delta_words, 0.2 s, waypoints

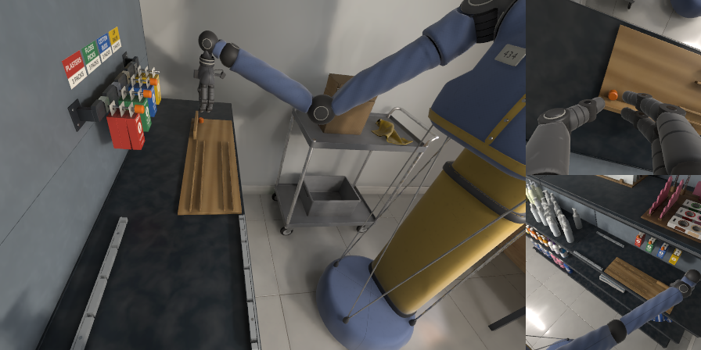R -200 493 1059, -8 100 -2, 39 2 -92, 27, tips 0 -26 176, 15 24 178, -15 24 178. Base. Camera 583, 9 63 77, 99 -14 0

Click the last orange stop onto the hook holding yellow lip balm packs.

R left 2 down 28 away 2 tipaway 1 ccw 1 tipright 4 open 1t500500500i500500500m500500500 B500500500
